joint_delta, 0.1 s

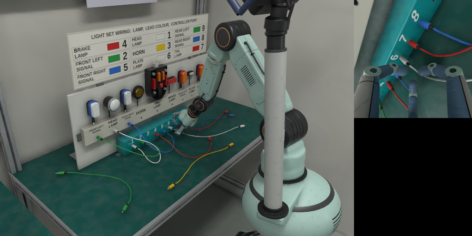R joints 16 31 123 162 22 8, 520 -133 52, 63 -9 -77, -78 3 -63, 25, tips 0 -21 133, 18 11 132, -18 10 133. Torso joints 254. Base. Camera -292 937 774, 54 -71 -44, -79 -62 2

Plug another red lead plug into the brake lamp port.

R521463524380475578501t500501500i500500501m499500500 B500500500
